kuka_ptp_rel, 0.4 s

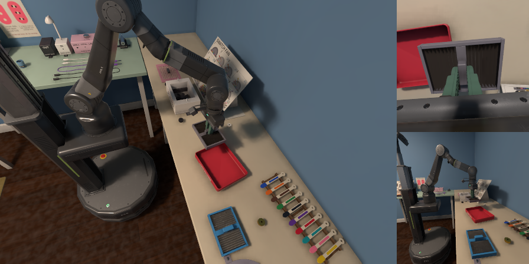R joints 26 41 73 0 66 -31, 529 -297 128, -1 1 -100, -10 100 1, 13. Torso joints 411. Base. Camera 255 -737 749, 28 56 -78, 93 -37 7

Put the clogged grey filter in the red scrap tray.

PTP_REL {A1 8.03, A2 7.29, A3 -11.47, A4 -0.08, A5 3.83, A6 -9.68}
GRIP(0.0)
